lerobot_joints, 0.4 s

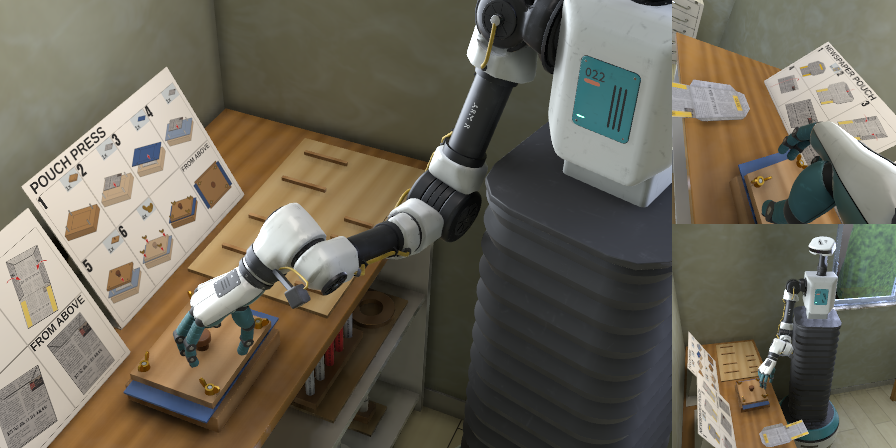R joints 12 7 97 -15 -71 32, 514 -335 929, 10 -6 -99, 85 -50 12, 60, tips 15 10 125, 24 84 125, 6 84 126, -10 40 66, -21 39 59. Torso joints 442. Base. Camera 1147 475 2001, -57 -52 -63, -66 75 -1
{"j1.pos": 11.8, "j2.pos": 7.5, "j3.pos": 97.2, "j4.pos": -15.0, "j5.pos": -70.9, "j6.pos": 31.5, "grip.pos": 62, "thumb_x.pos": 15.0, "thumb_y.pos": 9.6, "thumb_z.pos": 124.7, "index_x.pos": 23.9, "index_y.pos": 84.3, "index_z.pos": 125.5, "middle_x.pos": 6.0, "middle_y.pos": 84.3, "middle_z.pos": 125.6, "ring_x.pos": -9.5, "ring_y.pos": 40.2, "ring_z.pos": 65.9, "little_x.pos": -21.1, "little_y.pos": 38.6, "little_z.pos": 59.2, "t1.pos": 442.1, "forward.pos": 0.0, "left.pos": 0.0, "turn_left.pos": 0.0}

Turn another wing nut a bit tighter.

{"j1.pos": 4.6, "j2.pos": 2.5, "j3.pos": 109.1, "j4.pos": -25.6, "j5.pos": -66.6, "j6.pos": 31.1, "grip.pos": 62, "thumb_x.pos": 14.7, "thumb_y.pos": 9.2, "thumb_z.pos": 124.9, "index_x.pos": 23.9, "index_y.pos": 84.4, "index_z.pos": 125.5, "middle_x.pos": 5.9, "middle_y.pos": 84.1, "middle_z.pos": 125.6, "ring_x.pos": -9.6, "ring_y.pos": 41.0, "ring_z.pos": 65.6, "little_x.pos": -20.9, "little_y.pos": 38.6, "little_z.pos": 59.2, "t1.pos": 442.1, "forward.pos": -0.1, "left.pos": 0.0, "turn_left.pos": 0.0}
